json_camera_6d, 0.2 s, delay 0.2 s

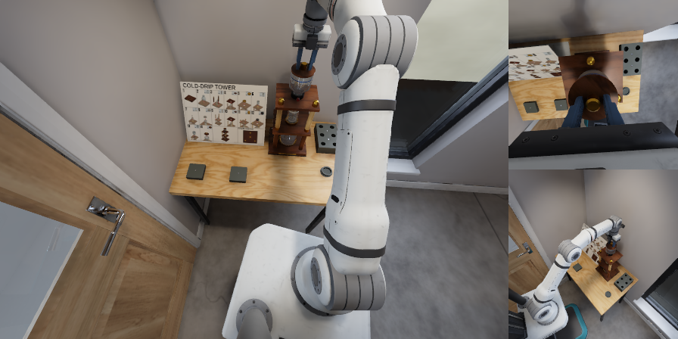R 181 -375 706, 0 52 86, 100 7 -4, 34. Camera 844, 0 -52 -86
{"arm": {"position": [0.181, -0.375, 0.706], "rotation": [0.084, -0.853, 0.514, 0.996, 0.074, -0.042], "gripper": 0.034}}

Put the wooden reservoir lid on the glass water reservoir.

{"arm": {"position": [0.181, -0.366, 0.651], "rotation": [0.085, -0.853, 0.514, 0.996, 0.074, -0.042], "gripper": 0.070}}
